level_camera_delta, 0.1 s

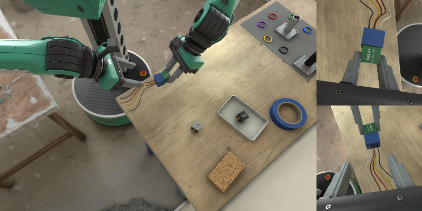R -72 519 334, 64 72 26, 37 1 -93, 60. L 34 576 368, -50 83 -23, -41 0 91, 27. Camera 1526, 0 91 41, 100 0 0

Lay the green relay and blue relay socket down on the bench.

R491485497500500500500 L533506493505485494473
